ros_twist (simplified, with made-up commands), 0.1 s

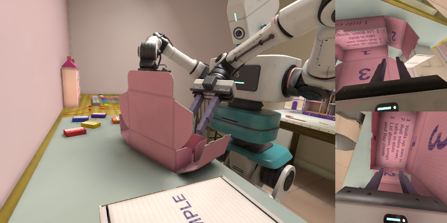R 471 -130 888, 1 0 -100, 98 17 1, 57. L 443 101 934, 68 20 -71, -26 97 2, 36. Base. Camera 767 433 1072, -56 -80 -21, -82 56 6

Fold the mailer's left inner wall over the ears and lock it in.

right_twist: {linear: {x: 0.000, y: 0.000, z: 0.000}, angular: {x: 0.00, y: 0.00, z: 0.00}}
right_gripper: {position: 0.058}
left_twist: {linear: {x: -0.026, y: -0.005, z: 0.024}, angular: {x: -0.05, y: 0.23, z: -0.04}}
left_gripper: {position: 0.036}
cmd_vel: {linear: {x: 0.000, y: 0.000}, angular: {z: 0.00}}
